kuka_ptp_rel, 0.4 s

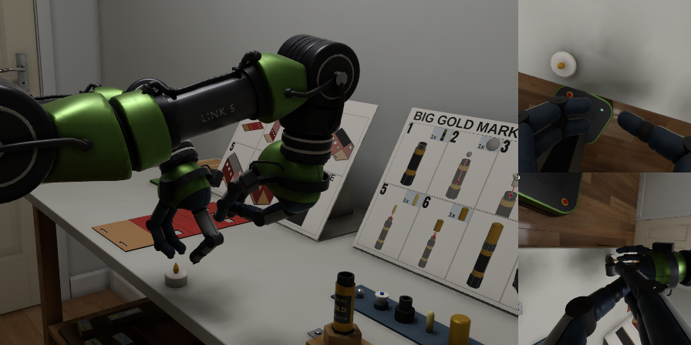R joints -2 15 89 6 -106 -110, 514 -103 972, -28 66 -69, -27 64 72, 0, tips 0 22 139, 12 21 156, -12 21 156. L joints -20 2 93 30 -68 128, 481 22 875, 0 0 -100, 40 -92 0, 26, tips 0 22 129, 12 -21 131, -12 -21 130. Torso joints 740. Base. Camera 199 -777 1236, 44 86 -26, 89 -45 2

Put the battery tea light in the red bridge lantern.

R: SET_index({index_x 0.0, index_y 1.4, index_z 0.4})
R: SET_middle({middle_x 0.0, middle_y 1.7, middle_z 0.0})
L: PTP_REL {A1 6.86, A2 -1.25, A3 -0.78, A4 3.12, A5 -1.89, A6 -7.40}
L: GRIP(51.2)
L: SET_thumb({thumb_x 0.0, thumb_y 12.9, thumb_z 2.8})
L: SET_index({index_x 0.0, index_y -12.0, index_z 3.3})
L: SET_middle({middle_x 0.0, middle_y -12.7, middle_z 2.9})
